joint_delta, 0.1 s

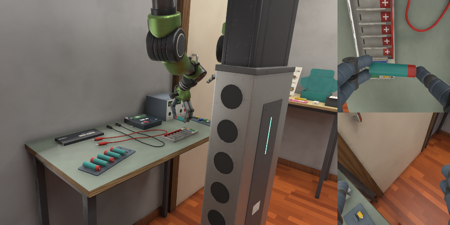R joints 73 -17 107 60 -81 33, 339 -530 219, 58 -50 -64, -65 -76 0, 126, tips 0 -75 146, 12 74 147, -12 74 147. L joints -68 9 69 -40 -66 -101, 313 -170 75, 0 0 -100, 100 -2 0, 59, tips 0 38 145, 12 -38 146, -12 -39 146. Torso joints 828. Base. Camera -433 668 404, 68 -69 -27, -70 -71 5

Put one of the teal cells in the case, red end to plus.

R486502498495512507500i500500500m500500500 L508503494504508494485t500491499i500507499m500508499 B467474537
